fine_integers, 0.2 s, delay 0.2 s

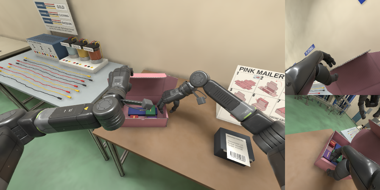R 489 -127 85, 0 6 -100, 2 100 6, 31, tips 15 24 124, 24 70 125, 7 70 126, -10 41 65, -21 39 59. L 505 53 270, 76 -12 -64, -65 -4 -76, 29, tips 15 -25 124, 24 -69 126, 6 -69 126, -10 -40 66, -22 -39 60. Base. Head 0 42. Camera 83 -1 574, 73 0 -68, 0 -100 0
48943,-12733,8469,290,31381,925,3118,1521,2385,12427,2375,6985,12503,660,7020,12553,-1017,4093,6508,-2119,3928,5914,50498,5318,26950,-17267,17557,-9302,2905,1506,-2505,12416,2407,-6922,12566,622,-6899,12553,-979,-4019,6573,-2169,-3930,5953,0,0,0,-10,7338

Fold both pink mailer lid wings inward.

49776,-14825,13729,3531,31958,2268,3122,1531,2343,12423,2373,6993,12501,657,7028,12549,-1017,3992,6581,-2083,3940,5918,53282,9885,26380,-19343,19745,-9876,2913,1508,-2490,12482,2406,-6928,12564,620,-6904,12550,-982,-4029,6583,-2155,-3951,5939,-6,-15,-1,-3,7335
